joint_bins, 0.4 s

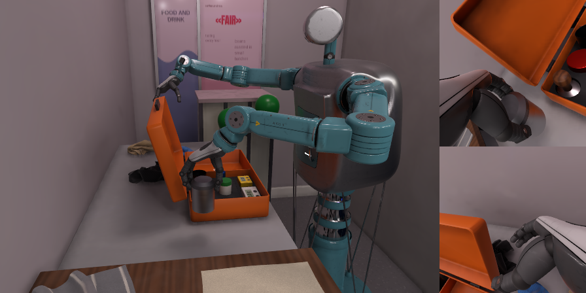R joints 94 48 -67 54 110 -73 23, 638 -314 1078, -17 71 -68, 97 0 -25, 71, tips 15 4 124, 21 90 125, 4 90 125. L joints 85 64 -77 105 72 -57 20, 550 287 959, 1 0 -100, -92 39 -1, 56, tips 15 -12 124, 21 -83 125, 4 -84 125. Torso joints 277. Base. Camera 626 1099 1340, -14 -94 -31, -99 15 0

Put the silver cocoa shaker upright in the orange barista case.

128 128 128 128 128 128 128 187 128 128 128 128 128 128 128 128 128 126 134 133 179 123 120 143 110 128 128 128 128 128 128 128 128 128 128 128 128 128
